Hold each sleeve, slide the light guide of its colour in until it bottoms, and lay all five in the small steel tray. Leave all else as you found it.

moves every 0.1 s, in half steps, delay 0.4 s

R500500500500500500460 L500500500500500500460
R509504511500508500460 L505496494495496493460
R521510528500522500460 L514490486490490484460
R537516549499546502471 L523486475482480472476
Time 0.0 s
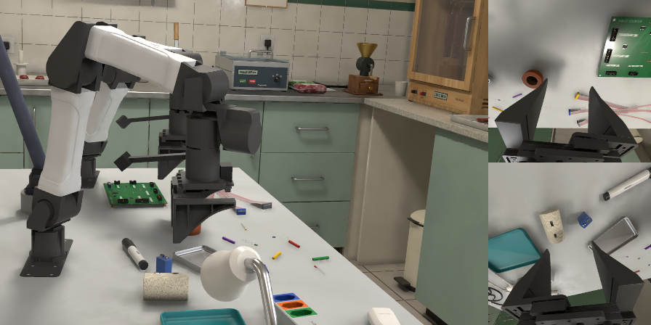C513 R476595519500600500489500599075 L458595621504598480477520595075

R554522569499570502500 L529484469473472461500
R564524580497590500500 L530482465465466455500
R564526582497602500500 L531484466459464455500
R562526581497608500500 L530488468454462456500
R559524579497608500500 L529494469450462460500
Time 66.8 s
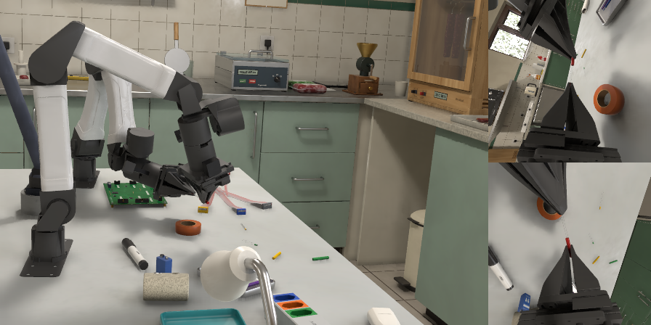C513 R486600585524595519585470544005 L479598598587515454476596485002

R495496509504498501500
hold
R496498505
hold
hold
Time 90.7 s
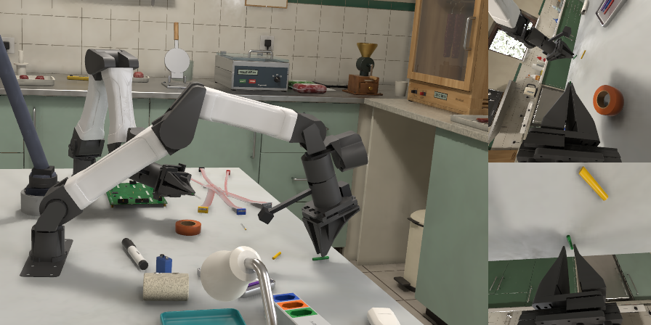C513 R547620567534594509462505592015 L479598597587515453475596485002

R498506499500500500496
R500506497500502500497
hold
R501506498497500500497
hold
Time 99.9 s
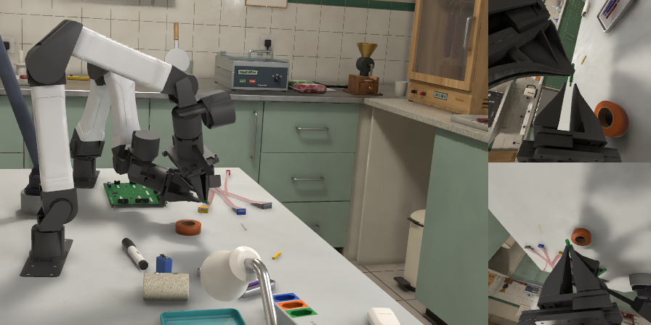C513 R486600584508590543415528455005 L483598591587515454476596485015

R526522388502598523500 L489498517
R524524387503602521500 L491498516
R525522393505598519500 L491498514
R524522400504590517500 L494498510
R520532420504574514500 L495498506
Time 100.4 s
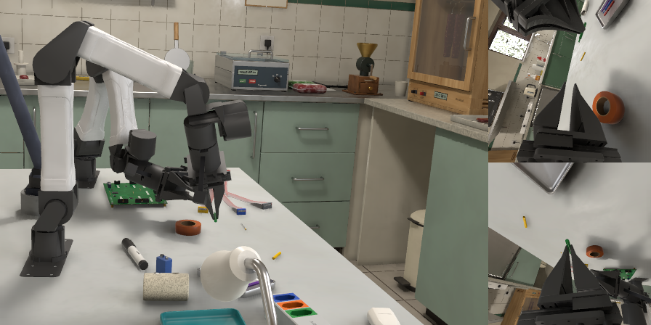C513 R492603562517592536401516504005 L481598595587515454475596485015

R515544439504558511500
R510550464503536505500
R505550481502520504500 L500498500
R502544494
R501534498500504500500
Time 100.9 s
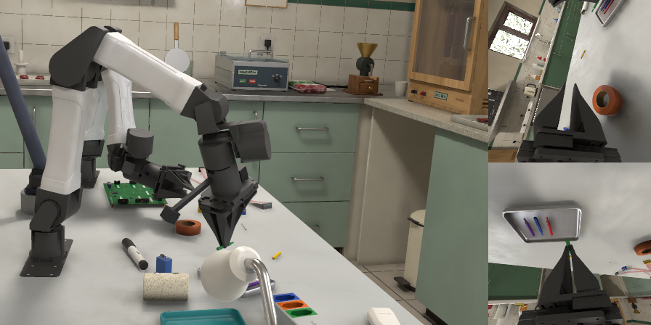C513 R498610538525594523430502571005 L479598597587515454475596485015

R501520498
hold
hold
hold
R498502499500500500510
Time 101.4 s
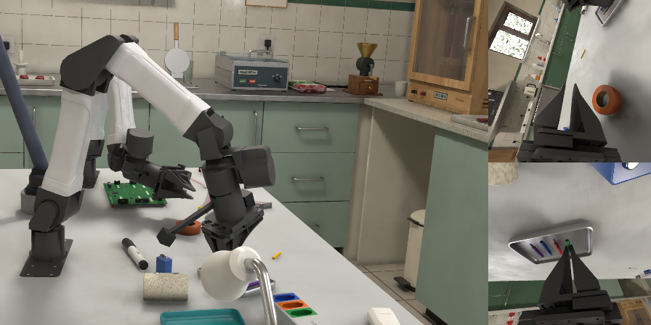C513 R498619536526594522436500577005 L479598597587515454475596485015

R498502499500500500509
R500500500
hold
hold
hold
R502478501
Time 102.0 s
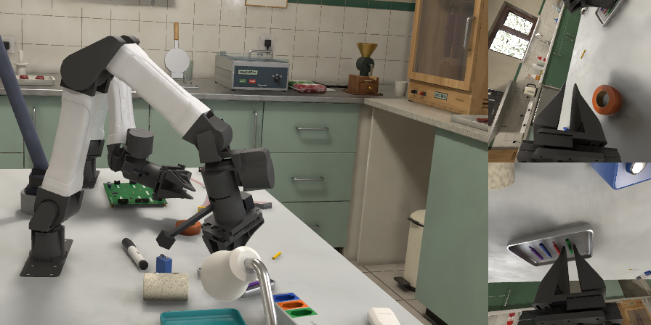C513 R498619536526594522436500577014 L479598597587515454475596485015

R502454507499496502500
R504442532495488503500
R506444565492476506500
R510464594488464508500
R511482611487458510500
R510496618485452508500
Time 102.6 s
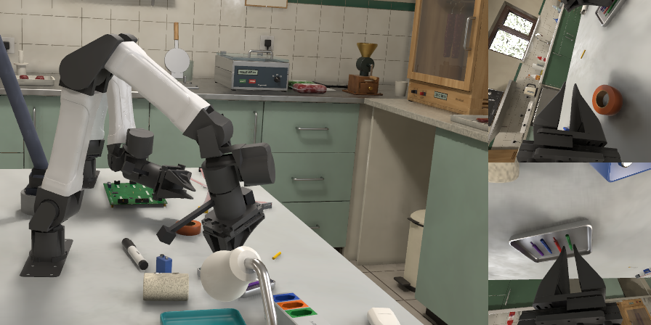C513 R499614537526594522435500576014 L479598597587515454475596485015

R510500621484448507500
R510500621481446507500
R513502621481446507500
R513502621481446507500
R512502620479446506500
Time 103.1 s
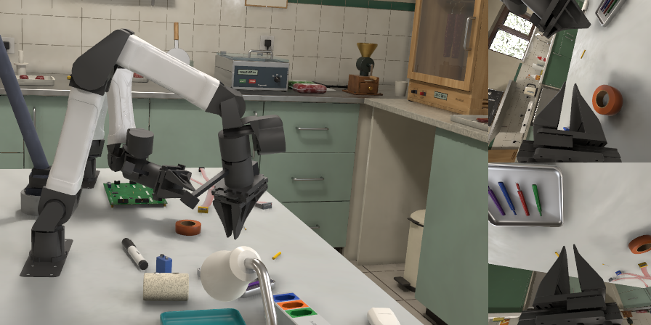C513 R501608558515597519417502556014 L479598597587515454475596485015

R510502621481446505500
R510504621482450503500
R509512610485458503500
R509522591489466501500
R507528569492476501500
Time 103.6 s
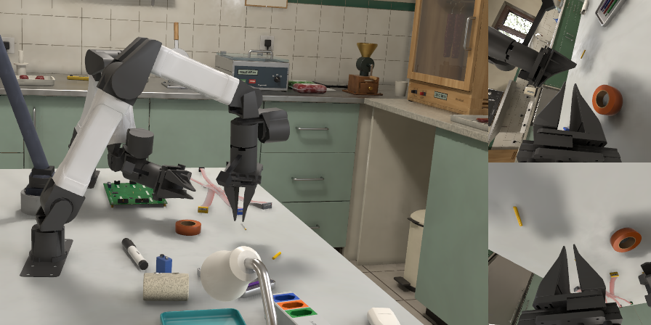C513 R505608586504600508401503514014 L479598597587515454475596485015

R504530548494486500500
R502520525
hold
hold
R500502500
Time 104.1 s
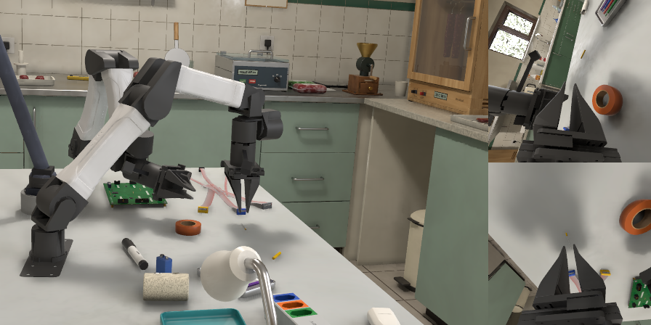C513 R507612611501600497402501481014 L479598597587515454475596485015

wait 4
R500514497
R498526499
R498532499500498500500
R500530497
R500524500
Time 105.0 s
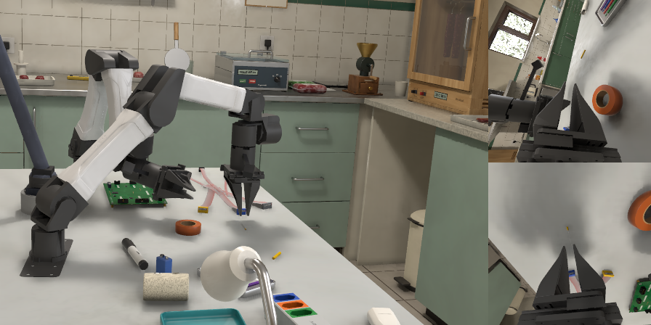C513 R507614613501600497402501480014 L479598597587515454475596485015

R500518500
R500510500
R501510498500500500497
hold
R502508501500500500497
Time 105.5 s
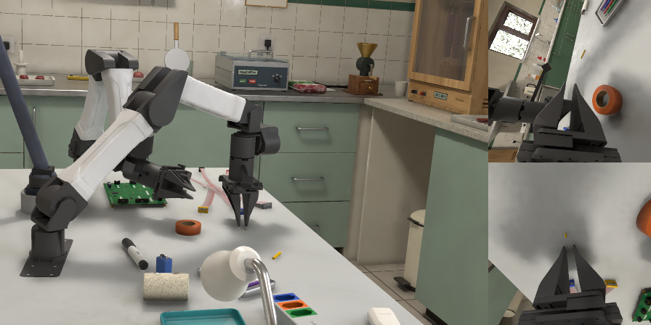C513 R507620613501600497402500479014 L479598597587515454475596485015

hold
R503508503500500500497
hold
hold
hold
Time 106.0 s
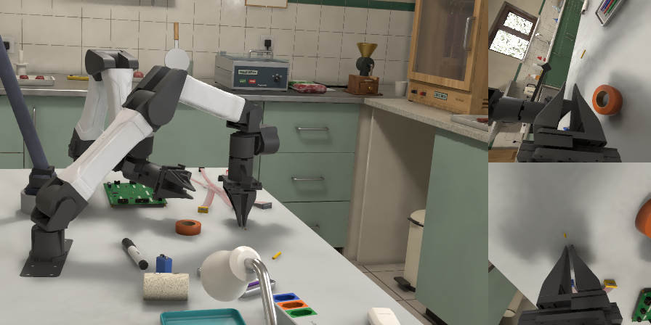C513 R507621613501600496402500479007 L479598597587515454475596485015

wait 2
R503490503501504498500
R502470501501512498500
R500452497504538495500
R495444488507568495500
R489446475509590492500
R483456465512598492500
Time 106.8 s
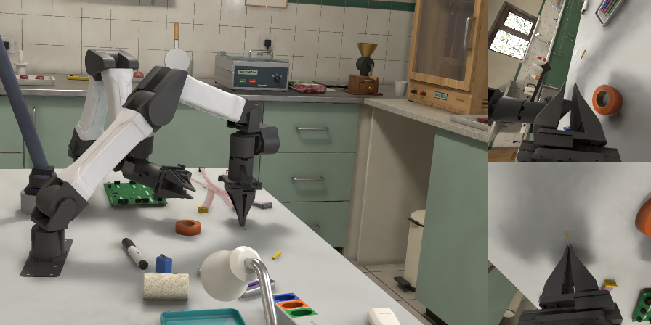C513 R507619613501600497402501481002 L479598597587515454475596485015

R478470458514602493500
R476480454515604494500
R476486454515602494500
R476488454517602496500
R478490455518602497500
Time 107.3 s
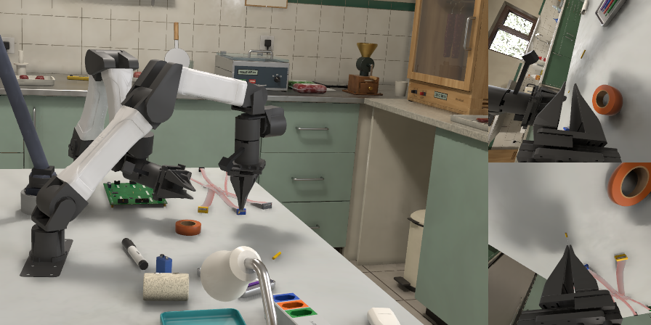C513 R505609609505600500406505533002 L479598597587515454475596485015

R478490455518602497500
R478488455520602498500
R475488455523602498500
R475488455524600499500
R475488453524600499500
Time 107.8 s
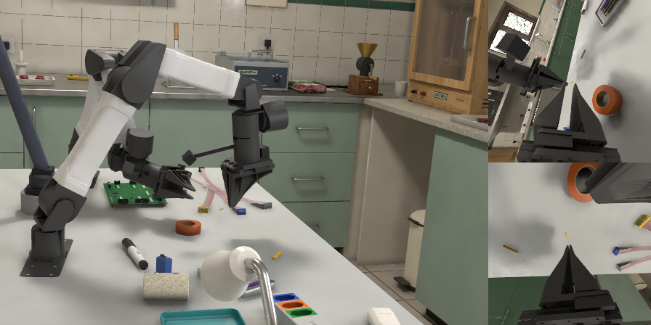C513 R499605597513599506470498595002 L479598597587515454475596485015

R472488453524598499500
R465488458524594499500
R461490481523582501500
R461492503521568500500
R468496520513542500500
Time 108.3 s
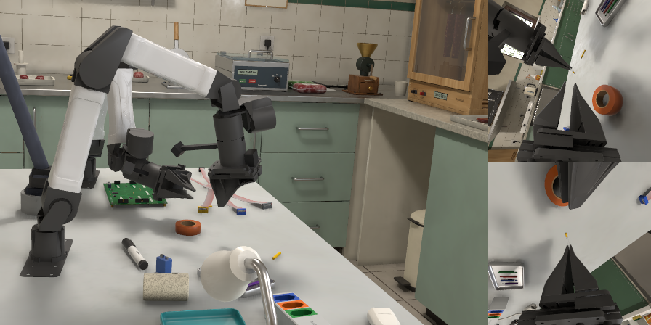C513 R494602586521597510549481585002 L479598597587515454475596485015

R477498528506520500500 L500498500
R488500521
hold
hold
hold
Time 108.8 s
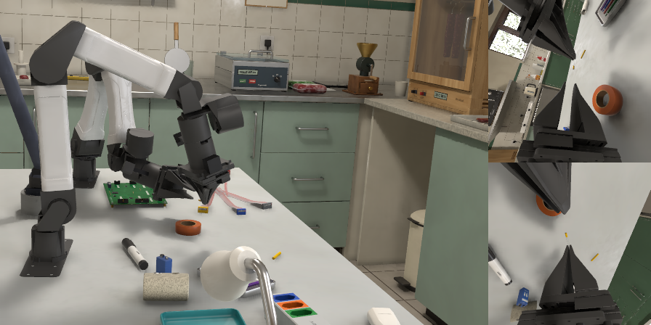C513 R486601584527596511584471545002 L479598597587515454475596485015

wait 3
R495496509502500501500
R490494518
R489494519503500500500
R490496518503500500500
hold
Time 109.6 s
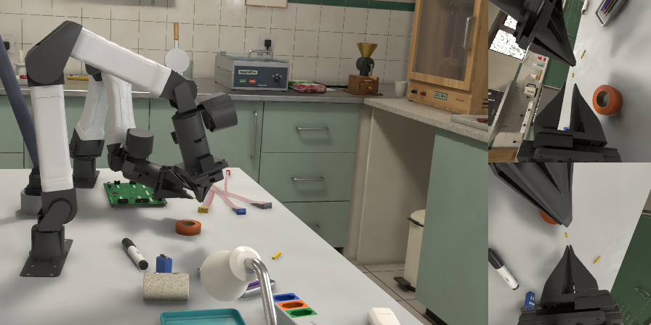C513 R484601587527596511585471543002 L479598597587515454475596485015

R498500506
hold
L500498500500500500497
hold
hold
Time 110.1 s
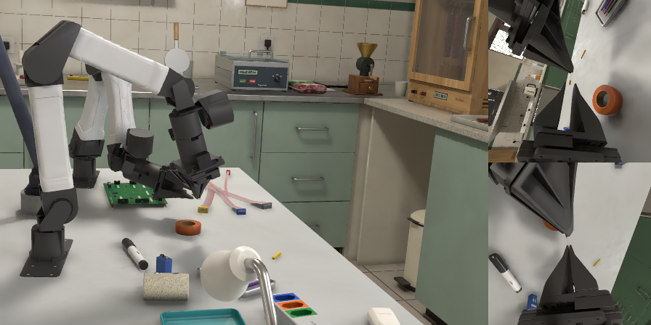C513 R482600590527596513585470543002 L479598597587515454475596485015

hold
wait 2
L500498500500500500497
hold
L500500500500500500497
hold
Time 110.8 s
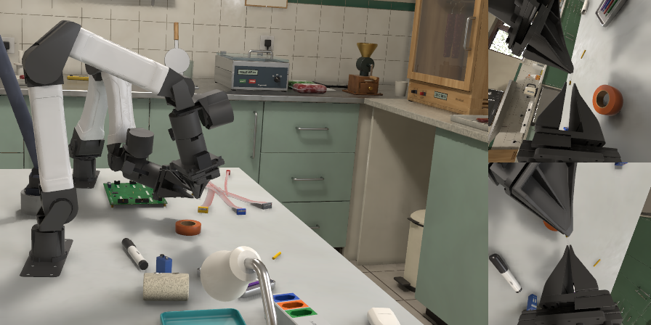C513 R482600590527596513585470543002 L479598597587515454475596485012

hold
hold
R500500500502500501513
hold
hold
hold
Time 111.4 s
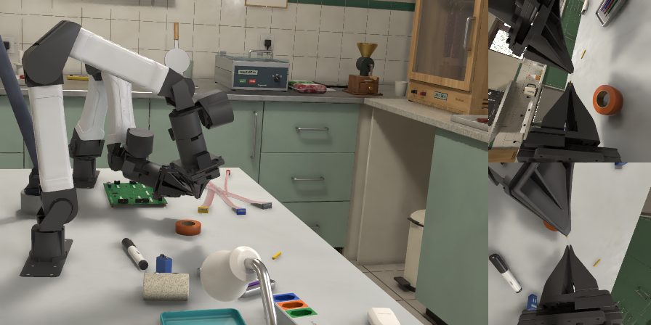C513 R482600591527596513585470543002 L479598597587515454475596485002

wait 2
R509498484
R520496467497496500500
R537498453490472499500
R550504450483442499500
R556512455477420499500
R558518462474408499500
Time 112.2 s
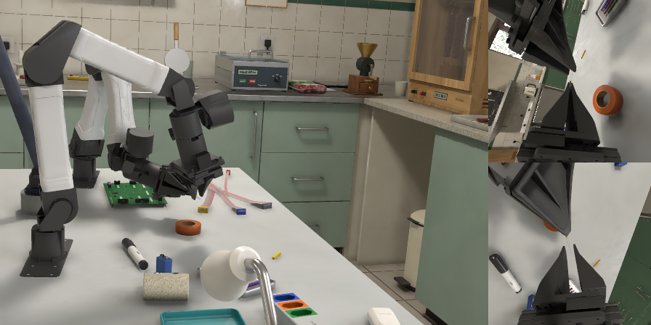C513 R483600589526596513585470543015 L479598597587515454475596485002

R557522470474404499500
R556522474476402501500
R553520477477400502500
R555518475480400502500
R555518475482400503500
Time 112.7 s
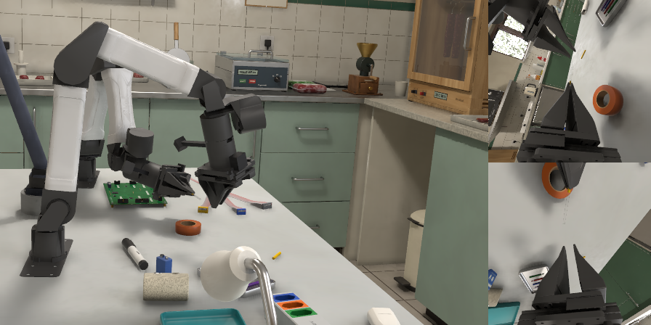C513 R495601579521597510550480584015 L479598597587515454475596485002

R555520478485400503500
R555522478486400504500
R555522475487402503500
R552526476489410504500
R546530479492422504500
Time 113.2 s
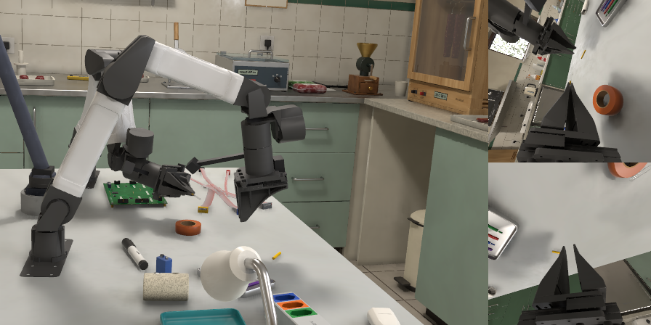C513 R507605574514599508480495598015 L479598597587515454475596485002

R540532484495444503500
R530528489499466502500
R518518491
R508508496500494500500
hold
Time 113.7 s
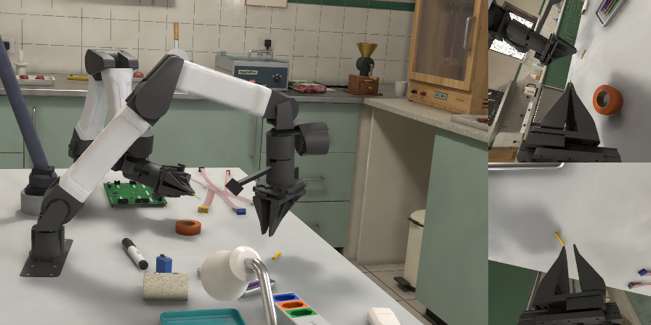C513 R519611568506600506419501558015 L479598597587515454475596485002

R501502498
hold
hold
hold
hold
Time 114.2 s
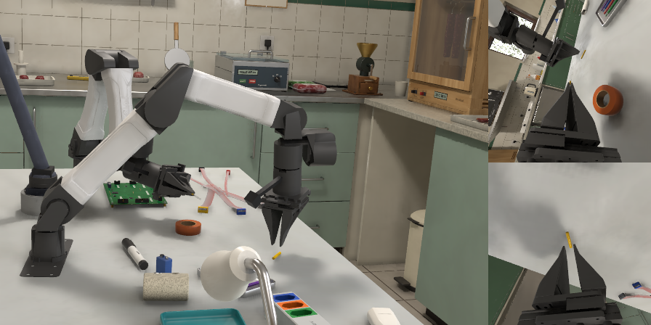C513 R523615567504600506411501545015 L479598597587515454475596485002

hold
R502514501
R503524503
R503530503
R503528500
R501524498
R502516501
R502510501
R500506500499500502497
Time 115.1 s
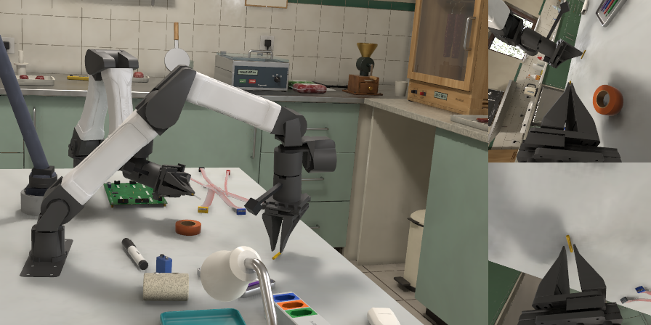C513 R524619567504600506411501545015 L479598597587515454475596485002

hold
hold
R503506500500500500497
hold
R502506501500498500497
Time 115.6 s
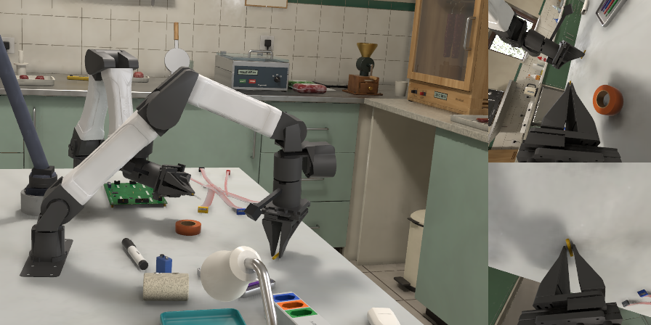C513 R524621567504600505411501545012 L479598597587515454475596485002

hold
hold
hold
hold
R503484500501498498508
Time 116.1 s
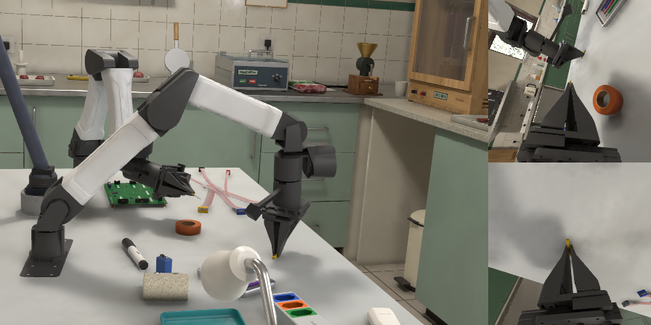C513 R524621567504600506410501545005 L479598597587515454475596485002

R501462498500494497500
R486436501496480492500
R467424501496468486500
R446432505496460483500
R434450504496456483500
R424466507494454482500
R417472509493452481500
R406476512493450481500
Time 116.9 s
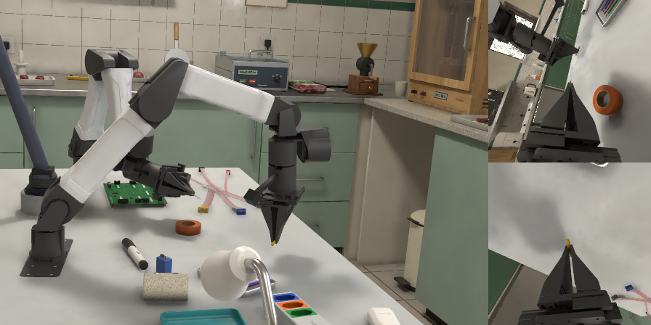C513 R520609567509599505405507532005 L479598597587515454475596485002

R405476517494450479500
R415482530494456482500
R434490544494464485500
R457498548495478491500
R475500542
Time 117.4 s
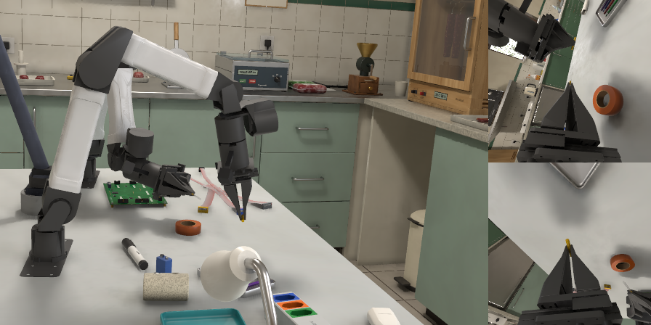C513 R501602570522597506403522493005 L479598597587515454475596485002

R488502527
hold
hold
R500500500
hold
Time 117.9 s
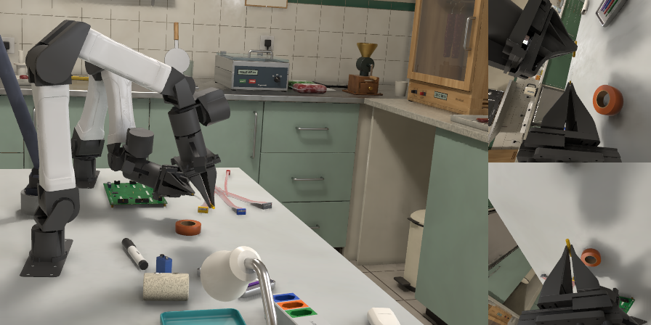C513 R489600578529595509409530473005 L479598597587515454475596485002

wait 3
R499498502503494500500
R496498505506488502500
R494496508507484504500
R492498506507482504500
R492498506507482504500
R492498506507484504500
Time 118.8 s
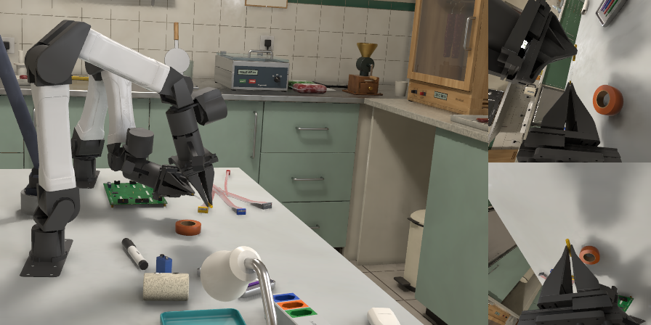C513 R488600580528595510409530471005 L479598597587515454475596485002

R495498503506488502500
hold
hold
hold
hold
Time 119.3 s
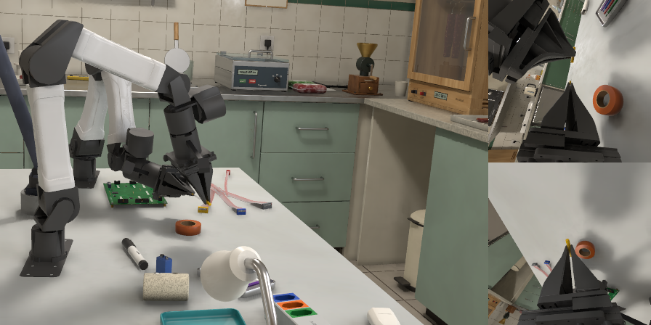C513 R487599582524595520413530461005 L479598597587515454475596485002

hold
R496502502
R492502504499498502500
R492502506499496502500
R492500509
R494500508500496500500
R494500508
R496500505500498500500
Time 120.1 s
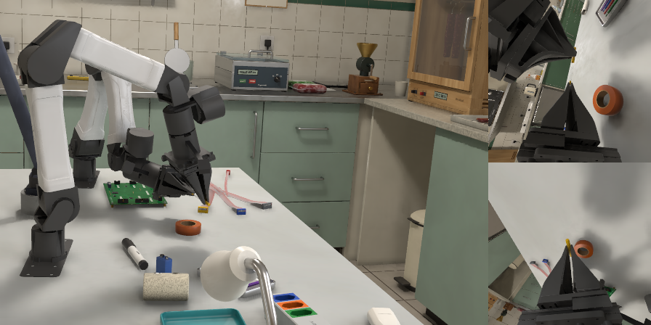C513 R486600582523595520414529458005 L479598597587515454475596485002

hold
hold
hold
hold
hold
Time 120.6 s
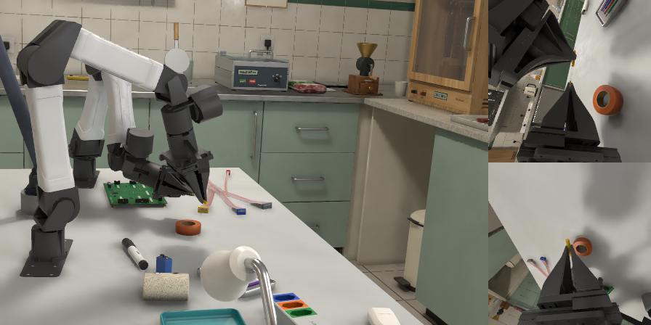C513 R485600584522595521415529457005 L479598597587515454475596485002

L503500497
L505500494
R497500500 L507500488
L510500482
R497500503502500501500 L513498482
R495500506 L514498480
R495500509503498503500 L511498481
R491502514 L511498481
R489502517508496506500 L509498484
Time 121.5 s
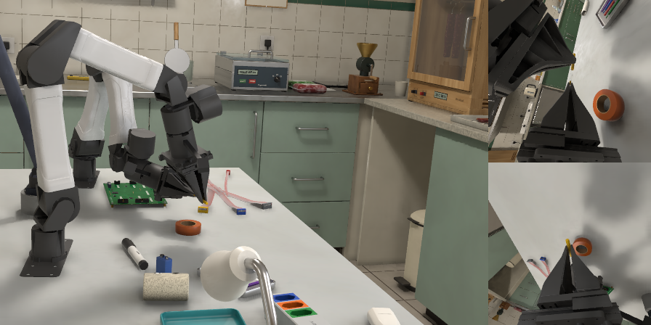C513 R485599584523595521415530457005 L481598595587515453475596485002

R487504518 L507500488
R487504518 L505500491
R486504517508496506500
R487504512508496506500
R488504508 L501500496
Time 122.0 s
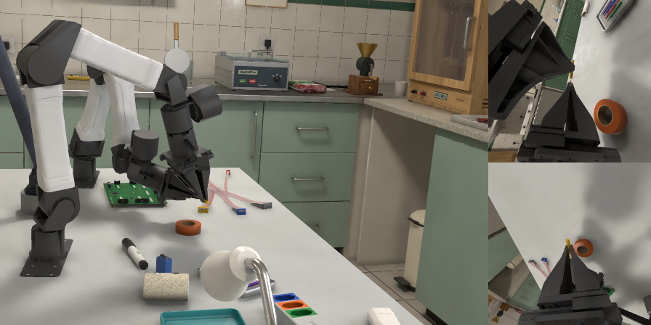C513 R485599584524595520415530457005 L483598591587515454476596485002

R491504505506498505500
R492504504
R492504506503498505500
hold
hold
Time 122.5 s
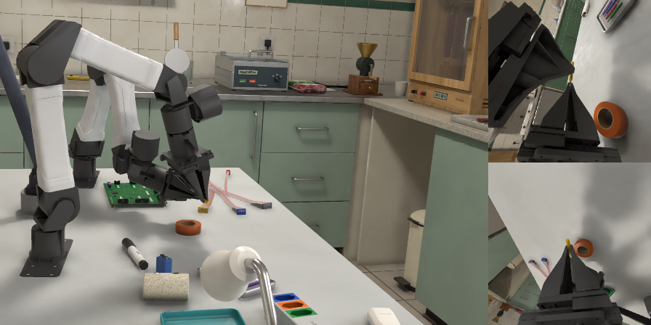C513 R486599584524595520415530457005 L483598590587515454476596485002

L500500500500500500513
hold
hold
R493502502
hold
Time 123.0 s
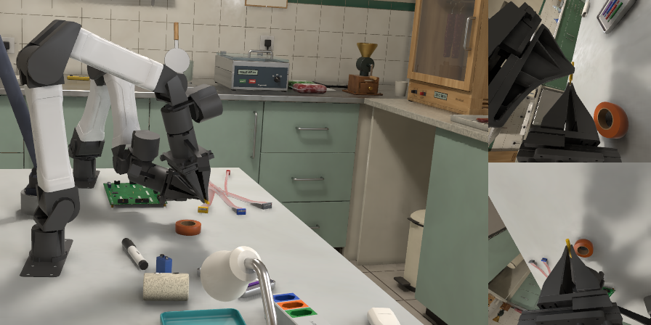C513 R486599583524595520415530457005 L483598590587515454476596485002

hold
hold
R507502482 L497500503
R517504462500504503500 L495500509
R523508436501526508500 L491500516
R523514417501552514500 L489500519
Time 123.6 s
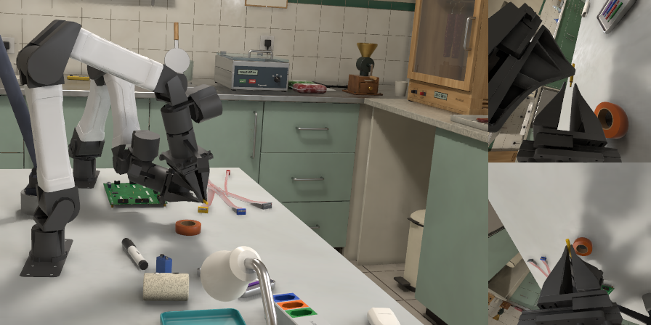C513 R485599584523595521415530457005 L483598590587515454476596485015

R522518406503574518500 L488498521
R518520400503590521500 L489498519
R517522399503598524500 L490496518
R514526402503598524500 L491498516
R513526404503594521500 L491498514
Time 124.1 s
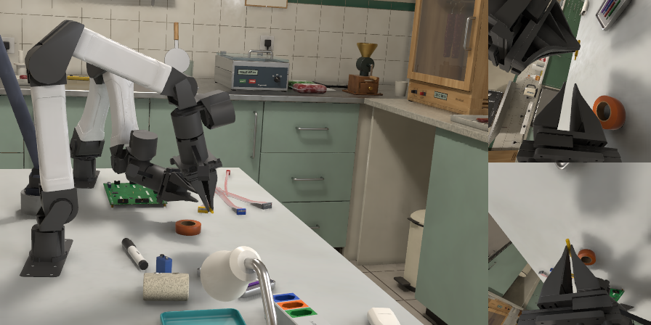C513 R489601571521596517406525477005 L482598593587515454475596485015

R511526410502586520500 L493498512
R509534427501572517500
R505546447501556511500
R502550470501538508500
R502548486500520503500
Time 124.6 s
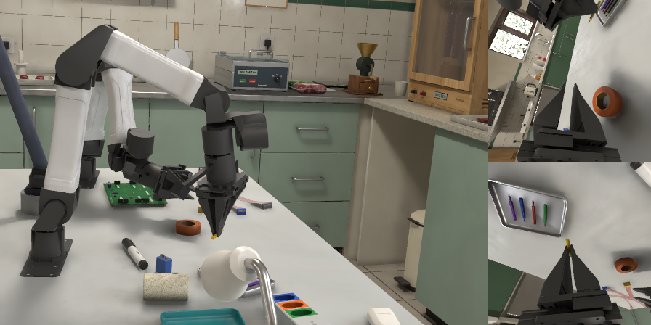C513 R494607546511599506417506556005 L479598597587515454475596485015

R501540496
R500530500500502500500
R500516500
hold
hold
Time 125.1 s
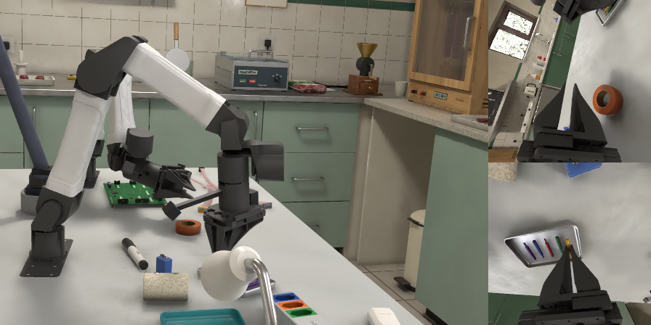C513 R495617539507600504436502577005 L479598597587515454475596485015

R500502500500502500510
R500502500500502500509
hold
hold
hold
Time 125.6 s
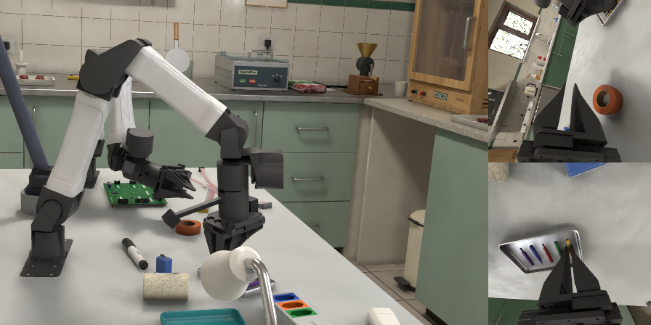C513 R495620539507600504436501577010 L479598597587515454475596485015

hold
R500484500 L500496500500502500535
R498464499500500500536
R493442499
R486428501
R477428502
R473434501
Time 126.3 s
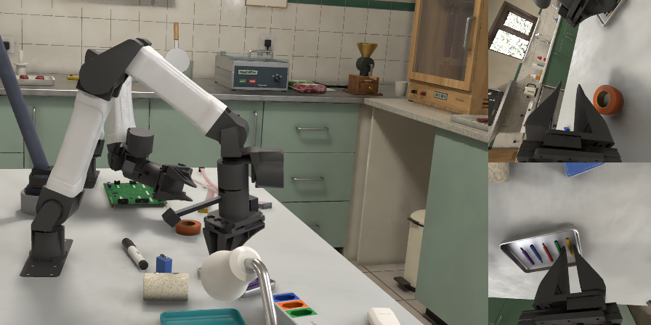C513 R495617539507600504436501577021 L479597597587515453475596485050

R475448502
R481460505
R487476503
hold
hold
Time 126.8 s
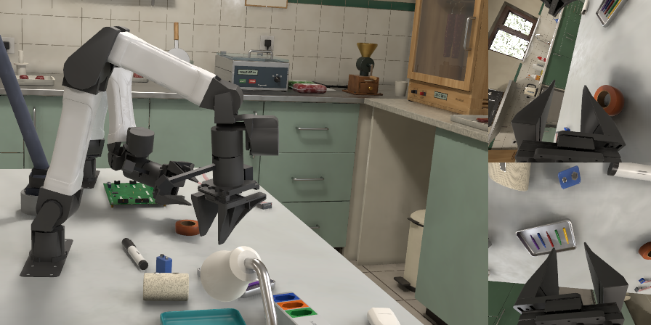C513 R490603540507600504436501577050 L479597597587515453475596485050

hold
hold
hold
hold
hold
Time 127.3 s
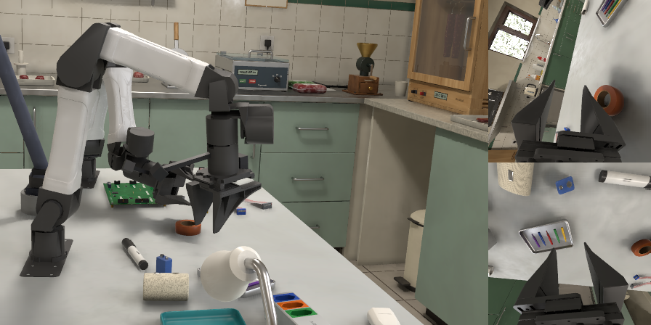C513 R488599540507600504436501577050 L479597597587515453475596485050

hold
hold
hold
hold
hold
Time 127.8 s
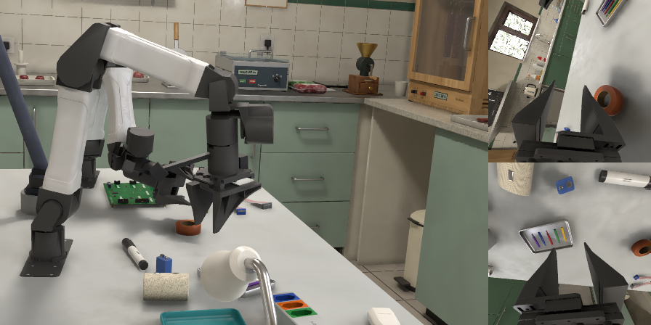C513 R488599540507600504436501577050 L479597597587515453475596485050

done
